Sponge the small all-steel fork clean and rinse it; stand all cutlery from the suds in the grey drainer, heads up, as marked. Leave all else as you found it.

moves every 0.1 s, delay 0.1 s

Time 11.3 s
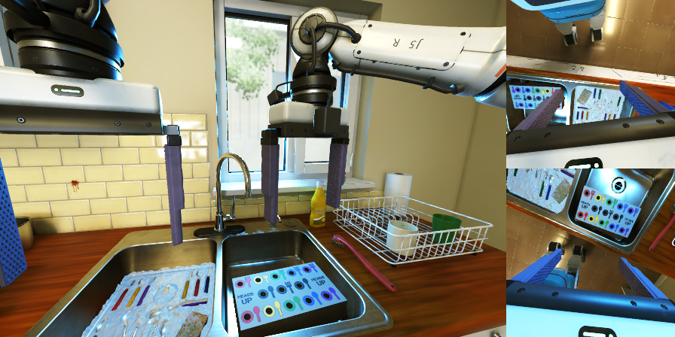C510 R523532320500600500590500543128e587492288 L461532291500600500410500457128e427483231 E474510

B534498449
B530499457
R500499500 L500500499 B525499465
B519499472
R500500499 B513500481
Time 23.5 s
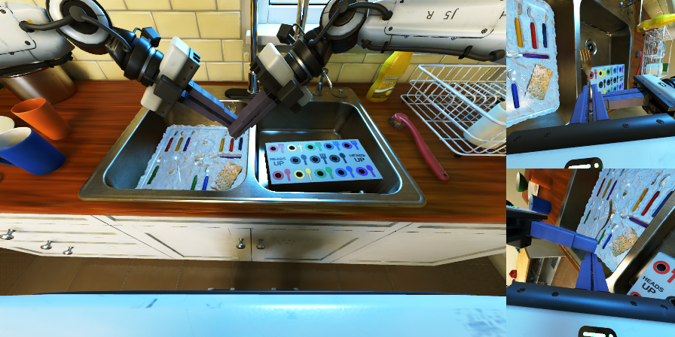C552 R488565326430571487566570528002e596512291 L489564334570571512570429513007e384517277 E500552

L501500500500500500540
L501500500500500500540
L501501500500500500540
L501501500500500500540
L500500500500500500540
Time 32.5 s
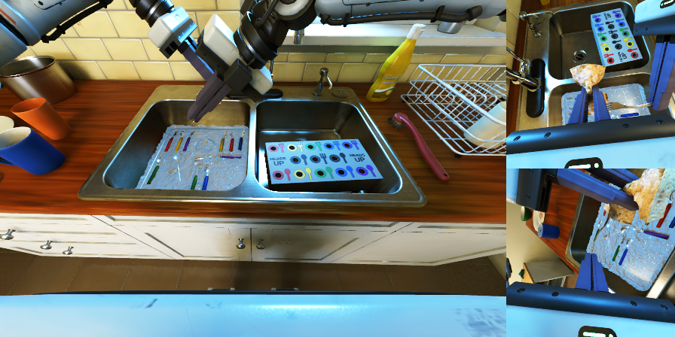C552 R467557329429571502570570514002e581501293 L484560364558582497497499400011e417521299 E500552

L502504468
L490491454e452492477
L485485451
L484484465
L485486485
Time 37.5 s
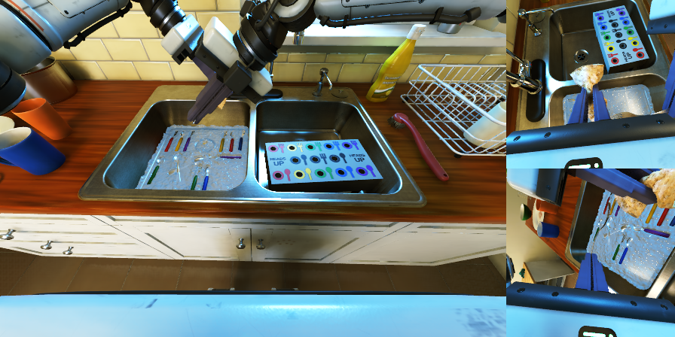C552 R467557329429571502570570514002e580501293 L487564364557582497496499400011e414521298 E500552

L488490453
L484485454e457492475
L484484469e472492481
L487486488e489493491
L494493512
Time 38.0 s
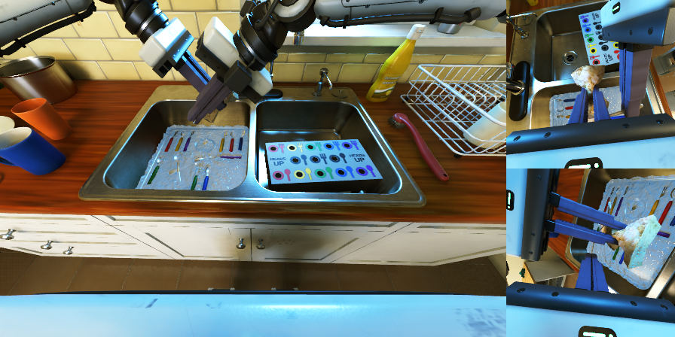C552 R467557329429571502570570514002e581501293 L480558345557582499497501400011e396518288 E500552

L501499530
L501500539
L500499542
L511511537
L522524525
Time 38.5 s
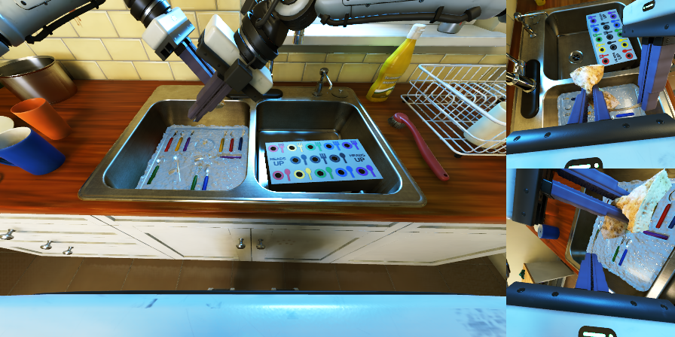C552 R467557330429570503570570514002e581501293 L481557361558582497497498400011e414519297 E500552

L516518496
L503503468
L490491454
L484485452e454492474
L484484466e469491479
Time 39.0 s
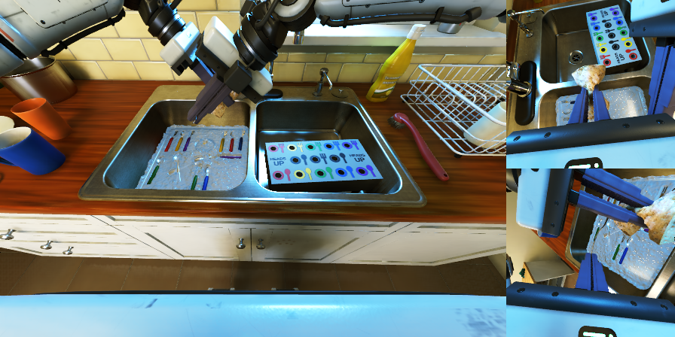C552 R467557329429571502570570514002e581501293 L484562351557582499497501400011e400519290 E500552

L486485484
L492492507
L500499527
L501500538
L498497543
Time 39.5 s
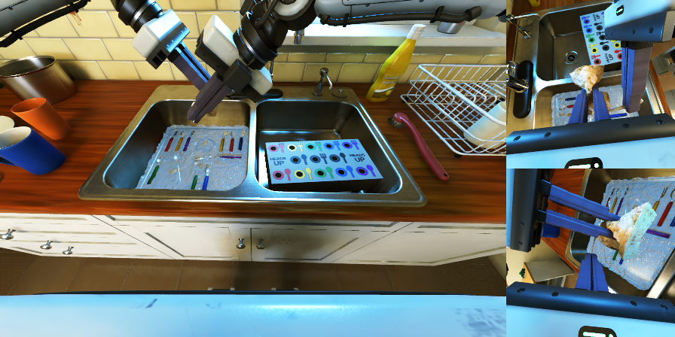C552 R467557330429570503570570514002e581501293 L480557352558582497496498400011e404518293 E500552

L497498540
L500501533
L502503526
L502503524
L501502515
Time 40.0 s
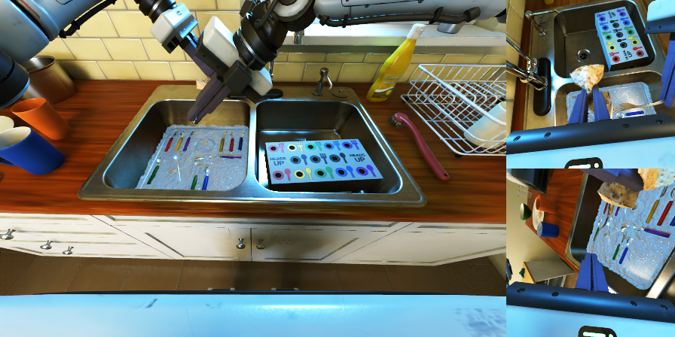C552 R467557329429571502570570514002e581501293 L481557370558582498497499400011e427518301 E500552

L501500506
hold
hold
hold
L501501500
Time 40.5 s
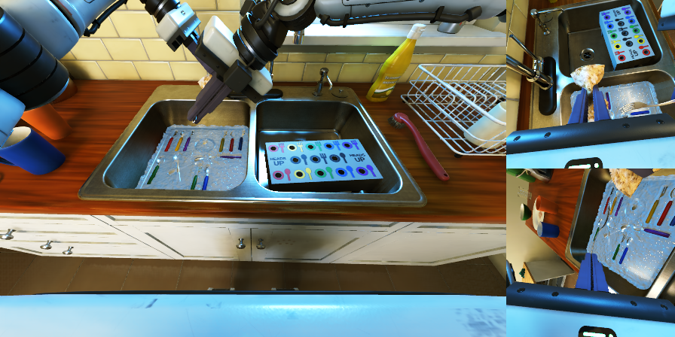C552 R467557329429571502570570514002e581501293 L481557372557582498497500400011e430518301 E500552

R500500500503503501500 L509508502
R500500501505505501500 L516515503
R501499501504504501500 L513513494
L505506484
L501502479
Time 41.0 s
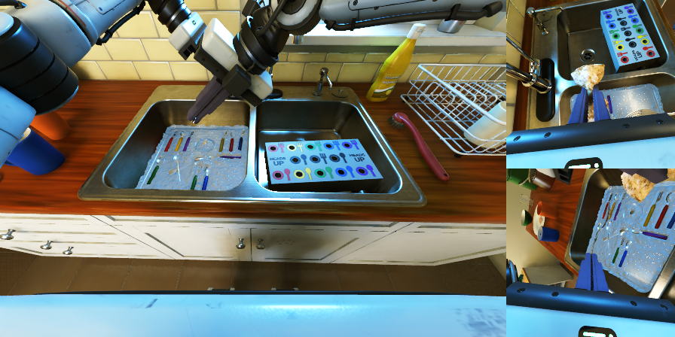C552 R467557329429569510570570514002e582498291 L486563370557582498497500400011e424521301 E500552

L502502478
L500500474
L496496466e463495485
L492492461e461492480
L489490460
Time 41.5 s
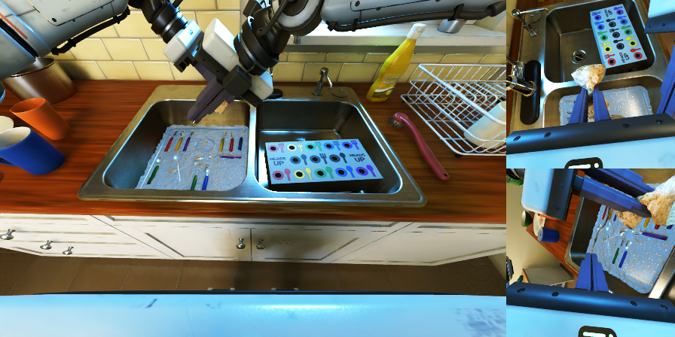C552 R467557329429569509570570514002e582498291 L485562355557582499497501400011e404519293 E500552

L487488468
L486487482
R500500500 L490490501
L498496521
L502500536
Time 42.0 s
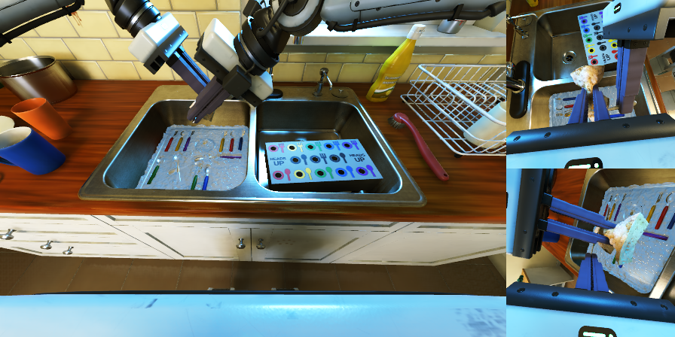C552 R467556329428569510570570514002e582498291 L480557347558582499497500400011e399518290 E500552

L500499543
L503504542
L517518535
L521524517
L512512485
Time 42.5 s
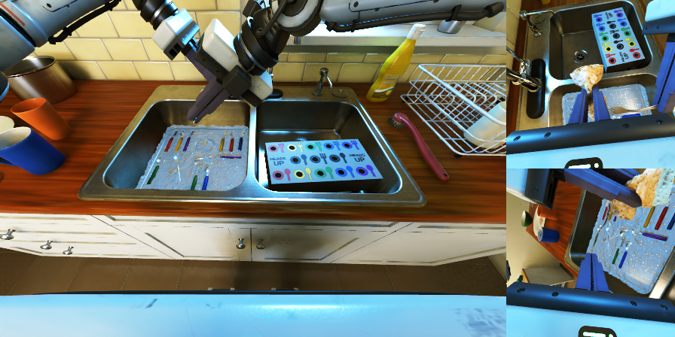C552 R466557329429569509570570514002e582498291 L485562365558582497497499400011e417521299 E500552

L498499463
L488489453e452492476
L484485455e458491475
L484485471e474493482
L488488492
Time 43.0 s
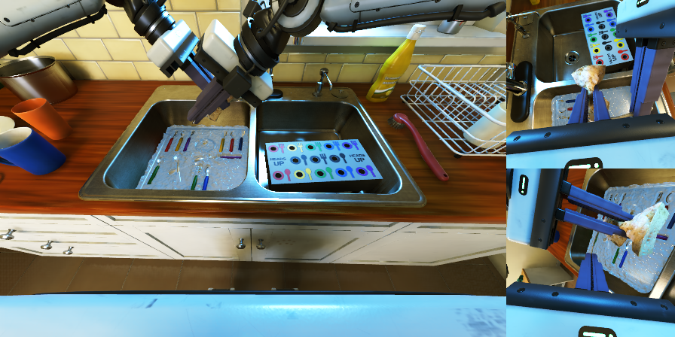C552 R467557329429569509570570514002e582498291 L482559346557582499498501400011e396518288 E500552

L496494515
L502499532
L500500540
L500500543
L512514536
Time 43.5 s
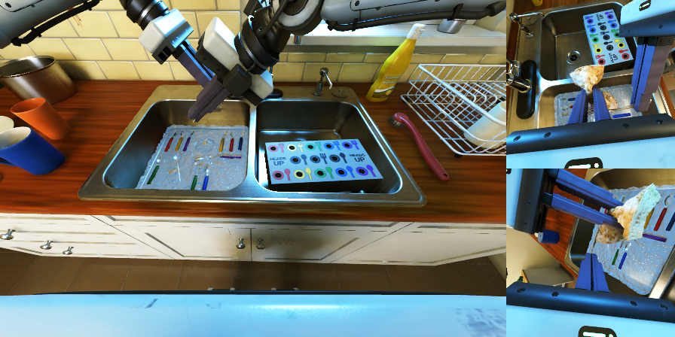C552 R467557330428569510570570514002e582498291 L480557358558582497497498400011e410518296 E500552

L523525520
L516517493
L502502468
L490491455
L485486452e455490474
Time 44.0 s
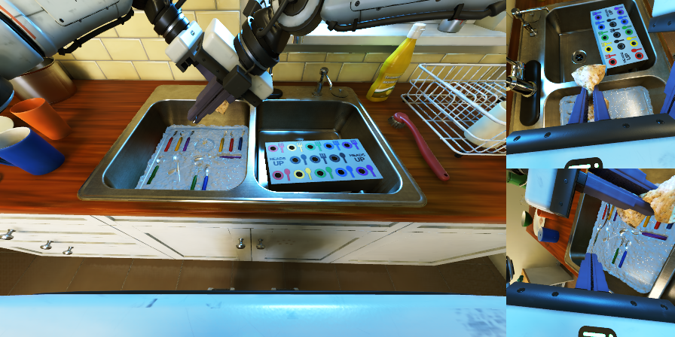C552 R467557329429569509570570514002e582498291 L486563356557582498497500400011e405520293 E500552

L484484465
L486485484
L493492507
L500499527
L501500538
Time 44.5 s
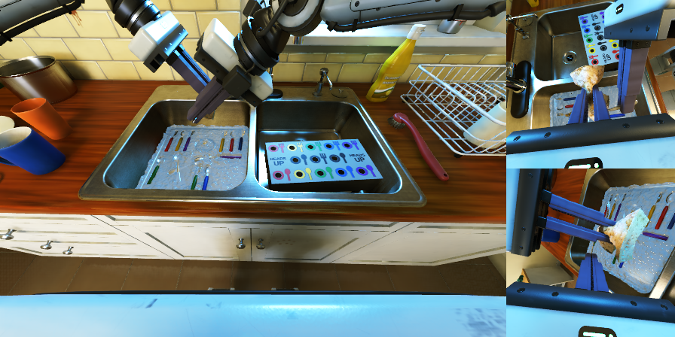C552 R467557329428569510570570514002e582498291 L480557348558582498497500400011e401518291 E500552

L498497543
L498497539
L500501534
L501503530
L502503524
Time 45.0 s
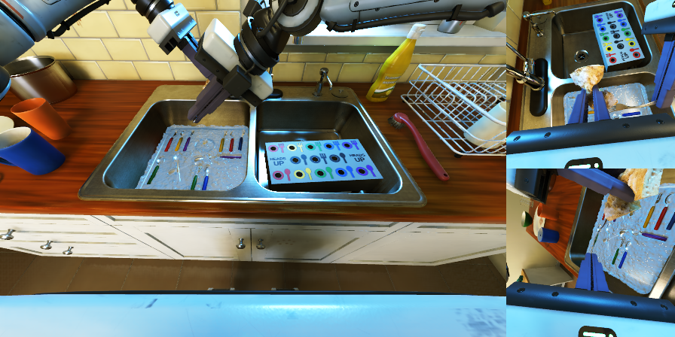C552 R466557329429569509570570514002e582498291 L480557367558582497497499400011e422518300 E500552

L501501516
hold
hold
hold
hold
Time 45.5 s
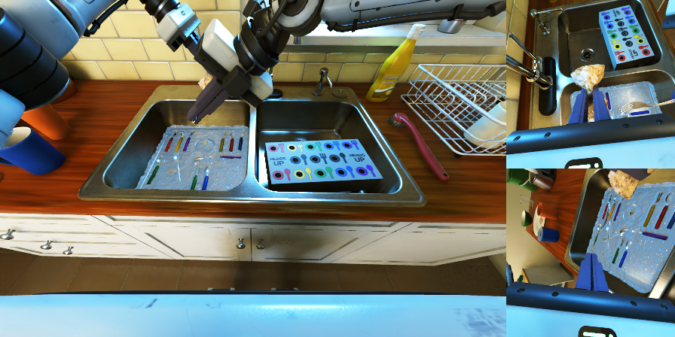C552 R467557329429569509570570514002e582498291 L481557372557582498497500400011e430518301 E500552

R504500500
R520501497e518498493 L500500500
R537502494 L499498500
R539503496499500500500 L491490499
R533506499498500500500 L481482499500499500500
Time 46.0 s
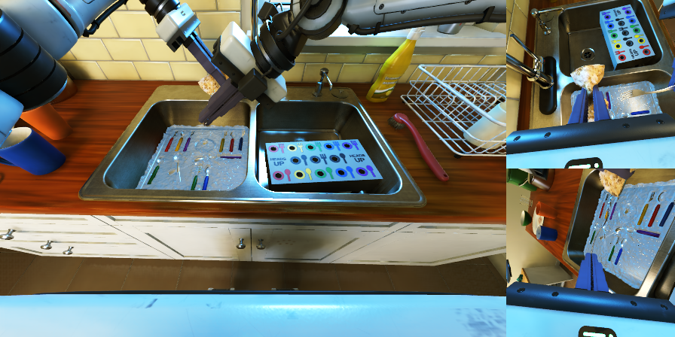C552 R478558328428569510570570514002e593499287 L480557372557582498497500400011e430518301 E500552

R528507500498500501500 L476479500
R522506501498500501500 L482487499499498502500
R515505502498500500500 L493499495498496503500
R510504503498499500500 L496507492498495503500
R509504503 L495508491499495502500
